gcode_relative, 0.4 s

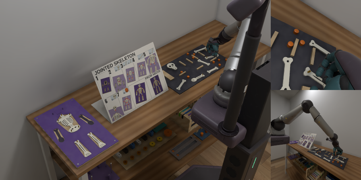R 495 -449 51, -8 4 -100, 96 -28 -9, 11, tips 18 29 106, 18 65 107, 7 43 74, -10 40 66, -22 39 60. Base. Camera -555 1116 1364, 56 -49 -66, -66 -75 0

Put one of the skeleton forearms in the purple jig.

G91 G1 X3.6 Y-23.5 Z-1.3 A0.0 B-0.1 C-0.3 S10.3
